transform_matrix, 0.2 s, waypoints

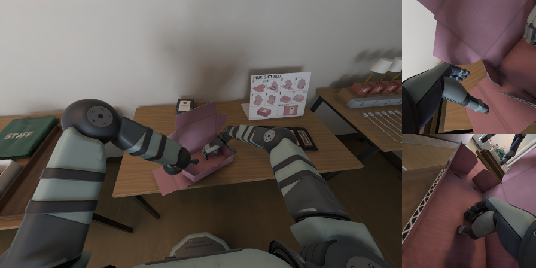R 547 -109 814, -7 1 -100, -2 100 1, 24, tips 13 21 104, 17 58 105, 4 57 104, -11 58 102. L 471 81 918, 4 2 -100, -94 -35 -4, 80, tips 13 7 104, 17 -86 105, 3 -86 105, -10 -86 102. Base. Camera 128 -9 1519, 65 -7 -76, -11 -99 0
right matrix: -0.997 -0.020 -0.074 0.547 -0.021 1.000 0.007 -0.109 0.074 0.008 -0.997 0.814; gripper: 0.024; thumb: 0.013 0.021 0.104; index: 0.017 0.058 0.105; middle: 0.004 0.057 0.104; ring: -0.011 0.058 0.102
left matrix: 0.350 -0.936 0.037 0.471 -0.937 -0.349 0.015 0.081 -0.001 -0.040 -0.999 0.918; gripper: 0.080; thumb: 0.013 0.007 0.104; index: 0.017 -0.086 0.105; middle: 0.003 -0.086 0.105; ring: -0.010 -0.086 0.102
base: 0.000 0.000 0.000

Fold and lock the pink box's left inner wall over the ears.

right matrix: -0.997 -0.030 -0.075 0.545 -0.031 1.000 0.005 -0.110 0.075 0.008 -0.997 0.806; gripper: 0.007; thumb: 0.013 0.033 0.101; index: 0.017 0.052 0.104; middle: 0.004 0.055 0.104
left matrix: 0.345 -0.938 0.034 0.473 -0.939 -0.345 0.018 0.081 -0.005 -0.038 -0.999 0.914; gripper: 0.081; thumb: 0.013 0.009 0.104; index: 0.017 -0.087 0.105; middle: 0.003 -0.088 0.105; ring: -0.010 -0.088 0.102
